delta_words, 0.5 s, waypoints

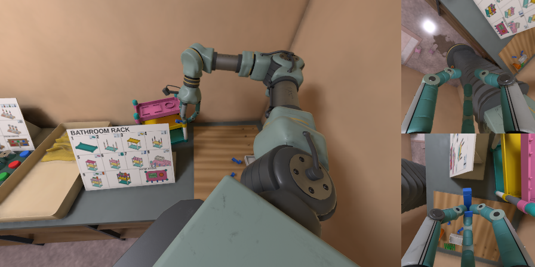R -61 396 470, -18 97 -17, 33 22 92, 6, tips 0 -12 146, 10 6 147, -9 5 146. L -405 275 -26, 24 94 23, 22 -28 93, 29, tips 0 22 147, 20 -11 147, -20 -11 147. Base. Head -49 46. Camera 675, 0 72 70, 100 0 0

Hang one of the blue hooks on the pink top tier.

R left 172 up 100 near 83 tipaway 2 ccw 23 tipleft 7 close 6t500503498i494495496m504499498 L right 18 up 17 away 151 tipaway 12 ccw 30 tipright 19 open 1t500501500i500500500m500500500 B500500500 E500500
